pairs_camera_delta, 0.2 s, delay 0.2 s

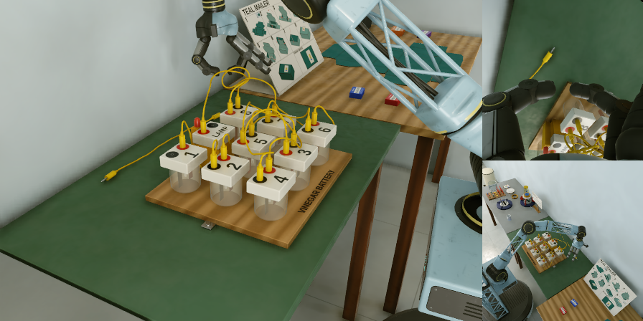R -49 -245 1351, 12 87 48, 99 -7 -13, 19, tips 0 -22 158, 30 125 157, 0 20 160, -30 122 159. Base. Camera 598, 0 -87 -50

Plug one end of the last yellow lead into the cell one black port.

position x=-16 y=+65 z=+47 rotation rx=+0.0 ry=+8.1 rz=+4.9 grip=+1 thumb thumb_x=+0 thumb_y=+0 thumb_z=+1 index index_x=+0 index_y=+0 index_z=+0 middle middle_x=+0 middle_y=+0 middle_z=+0 ring ring_x=+0 ring_y=+3 ring_z=-3 | base forward=+0 left=+0 turn_left=+0.0
